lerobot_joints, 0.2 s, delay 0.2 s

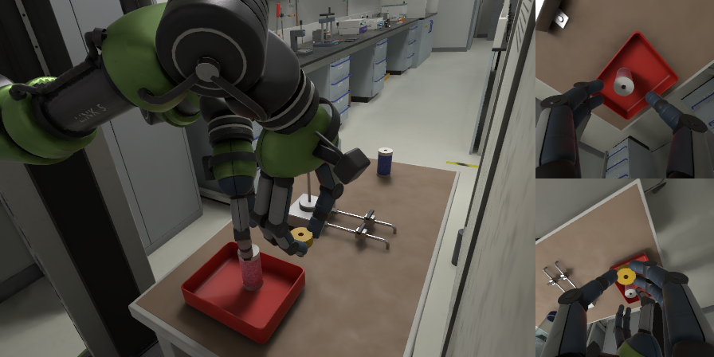R joints -24 32 78 32 -85 129, 609 83 177, 0 0 -100, -18 -98 0, 15, tips 0 -17 144, 12 14 146, -12 17 146. L joints -12 -2 113 20 -76 150, 485 98 109, 1 0 -100, 73 -68 0, 58, tips 0 38 146, 12 -37 147, -12 -37 147. Torso joints 730. Camera 797 -148 410, -63 62 -47, 73 68 -9
{"right_j1.pos": -24.4, "right_j2.pos": 31.7, "right_j3.pos": 77.8, "right_j4.pos": 32.2, "right_j5.pos": -84.9, "right_j6.pos": 128.8, "right_grip.pos": 12, "right_thumb_x.pos": 0.0, "right_thumb_y.pos": -16.8, "right_thumb_z.pos": 144.5, "right_index_x.pos": 11.5, "right_index_y.pos": 14.0, "right_index_z.pos": 146.0, "right_middle_x.pos": -11.5, "right_middle_y.pos": 16.9, "right_middle_z.pos": 145.8, "left_j1.pos": -12.2, "left_j2.pos": -2.2, "left_j3.pos": 113.1, "left_j4.pos": 19.6, "left_j5.pos": -75.5, "left_j6.pos": 150.4, "left_grip.pos": 46, "left_thumb_x.pos": 0.0, "left_thumb_y.pos": 38.1, "left_thumb_z.pos": 145.6, "left_index_x.pos": 11.5, "left_index_y.pos": -36.6, "left_index_z.pos": 146.9, "left_middle_x.pos": -11.5, "left_middle_y.pos": -37.1, "left_middle_z.pos": 146.8, "t1.pos": 730.0}

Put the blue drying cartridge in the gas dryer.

{"right_j1.pos": -24.4, "right_j2.pos": 31.7, "right_j3.pos": 77.8, "right_j4.pos": 32.1, "right_j5.pos": -84.9, "right_j6.pos": 128.8, "right_grip.pos": 1, "right_thumb_x.pos": 0.0, "right_thumb_y.pos": -1.7, "right_thumb_z.pos": 138.4, "right_index_x.pos": 11.5, "right_index_y.pos": 2.3, "right_index_z.pos": 141.3, "right_middle_x.pos": -11.5, "right_middle_y.pos": 1.2, "right_middle_z.pos": 139.1, "left_j1.pos": -2.5, "left_j2.pos": 0.0, "left_j3.pos": 122.5, "left_j4.pos": 21.7, "left_j5.pos": -88.3, "left_j6.pos": 150.3, "left_grip.pos": 63, "left_thumb_x.pos": 0.0, "left_thumb_y.pos": 48.8, "left_thumb_z.pos": 145.4, "left_index_x.pos": 11.5, "left_index_y.pos": -47.7, "left_index_z.pos": 146.7, "left_middle_x.pos": -11.5, "left_middle_y.pos": -48.4, "left_middle_z.pos": 146.6, "t1.pos": 729.9}
